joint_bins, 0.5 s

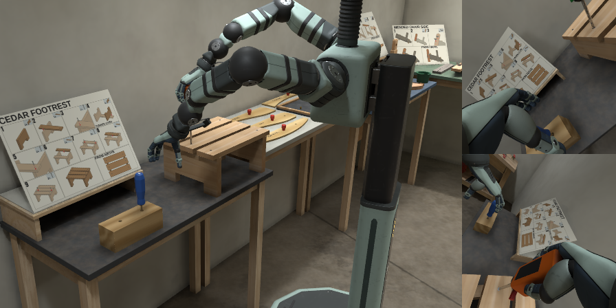R joints 122 5 58 86 34 -6 -37, 552 78 329, 0 5 -100, 78 62 3, 36, tips 7 15 104, 20 61 105, 4 64 105, -10 67 102. L joints 138 62 18 113 25 10 -61, 493 343 218, 1 0 -100, -99 17 -1, 80, tips 12 7 104, 18 -85 105, 4 -86 105, -11 -86 102. Torso joints 806. Base. Camera -245 1576 832, 36 -85 -38, -92 -40 2

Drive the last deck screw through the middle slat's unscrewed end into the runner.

141 128 133 125 134 115 131 66 128 128 128 128 128 128 128 128 128 128 128 128 131 130 127 131 129 130 127 252 128 128 128 128 128 128 128 128 128 128 128 128 129 128 128 128
